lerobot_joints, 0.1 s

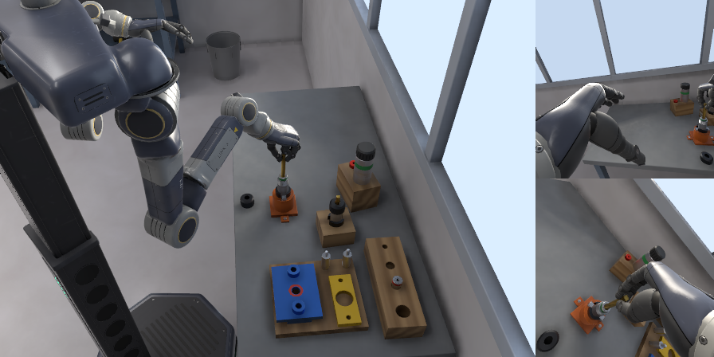R joints 39 0 -54 110 -20 -77 33, 446 -169 206, 2 0 -100, 94 -33 2, 1, tips 15 39 124, 24 53 125, 6 57 125, -10 43 56, -22 42 51. L joints 63 10 -20 116 74 -97 -23, 402 231 381, 21 -61 -76, -87 23 -43, 96, tips 15 12 123, 21 -106 124, 4 -106 125, -13 -107 122, -28 -104 102. Torso joints 790. Base. Camera -222 -862 1085, 47 53 -71, 73 -68 -3
{"right_j1.pos": 39.0, "right_j2.pos": 0.4, "right_j3.pos": -53.6, "right_j4.pos": 109.6, "right_j5.pos": -20.1, "right_j6.pos": -77.5, "right_j7.pos": 32.6, "right_grip.pos": 1, "right_thumb_x.pos": 15.1, "right_thumb_y.pos": 38.6, "right_thumb_z.pos": 123.6, "right_index_x.pos": 23.8, "right_index_y.pos": 52.8, "right_index_z.pos": 124.7, "right_middle_x.pos": 5.7, "right_middle_y.pos": 57.2, "right_middle_z.pos": 124.7, "right_ring_x.pos": -9.8, "right_ring_y.pos": 43.0, "right_ring_z.pos": 55.6, "right_little_x.pos": -21.8, "right_little_y.pos": 41.6, "right_little_z.pos": 51.0, "left_j1.pos": 63.4, "left_j2.pos": 10.1, "left_j3.pos": -20.0, "left_j4.pos": 116.4, "left_j5.pos": 73.8, "left_j6.pos": -96.7, "left_j7.pos": -22.9, "left_grip.pos": 100, "left_thumb_x.pos": 15.0, "left_thumb_y.pos": 12.0, "left_thumb_z.pos": 123.1, "left_index_x.pos": 21.1, "left_index_y.pos": -105.6, "left_index_z.pos": 124.2, "left_middle_x.pos": 4.0, "left_middle_y.pos": -106.2, "left_middle_z.pos": 125.3, "left_ring_x.pos": -12.6, "left_ring_y.pos": -106.9, "left_ring_z.pos": 121.5, "left_little_x.pos": -28.2, "left_little_y.pos": -104.4, "left_little_z.pos": 102.2, "t1.pos": 790.2, "forward.pos": 0.0, "left.pos": 0.0, "turn_left.pos": 0.0}

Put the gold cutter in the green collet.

{"right_j1.pos": 39.3, "right_j2.pos": -2.3, "right_j3.pos": -52.9, "right_j4.pos": 108.0, "right_j5.pos": -22.2, "right_j6.pos": -73.4, "right_j7.pos": 32.2, "right_grip.pos": 0, "right_thumb_x.pos": 14.5, "right_thumb_y.pos": 47.0, "right_thumb_z.pos": 120.6, "right_index_x.pos": 22.9, "right_index_y.pos": 49.4, "right_index_z.pos": 123.3, "right_middle_x.pos": 5.6, "right_middle_y.pos": 50.4, "right_middle_z.pos": 121.7, "right_ring_x.pos": -9.9, "right_ring_y.pos": 43.3, "right_ring_z.pos": 55.3, "right_little_x.pos": -21.4, "right_little_y.pos": 41.6, "right_little_z.pos": 51.1, "left_j1.pos": 63.4, "left_j2.pos": 10.0, "left_j3.pos": -20.0, "left_j4.pos": 116.4, "left_j5.pos": 73.8, "left_j6.pos": -96.8, "left_j7.pos": -22.9, "left_grip.pos": 100, "left_thumb_x.pos": 15.0, "left_thumb_y.pos": 11.9, "left_thumb_z.pos": 123.1, "left_index_x.pos": 21.1, "left_index_y.pos": -105.6, "left_index_z.pos": 124.2, "left_middle_x.pos": 4.0, "left_middle_y.pos": -106.2, "left_middle_z.pos": 125.3, "left_ring_x.pos": -12.6, "left_ring_y.pos": -106.9, "left_ring_z.pos": 121.5, "left_little_x.pos": -28.2, "left_little_y.pos": -104.4, "left_little_z.pos": 102.2, "t1.pos": 790.2, "forward.pos": 0.0, "left.pos": 0.0, "turn_left.pos": 0.0}
